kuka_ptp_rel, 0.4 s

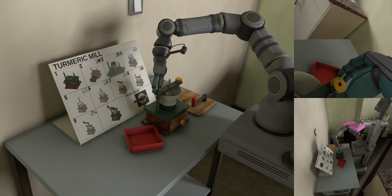R joints 35 59 82 90 -23 69 -74, 430 207 179, 0 0 -100, -43 90 0, 32, tips 13 17 105, 18 61 105, 3 62 105. Torso joints 538. Base. Camera -87 907 640, 55 -67 -50, -76 -65 5

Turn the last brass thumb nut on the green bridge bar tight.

PTP_REL {A1 -0.19, A2 -0.05, A3 -0.19, A4 -0.20, A5 -0.02, A6 0.16, A7 -0.25}
GRIP(25.2)
SET_thumb({thumb_x 0.7, thumb_y 6.8, thumb_z -1.0})
SET_index({index_x 0.0, index_y -4.9, index_z 0.3})
SET_middle({middle_x 0.0, middle_y -1.6, middle_z 0.0})
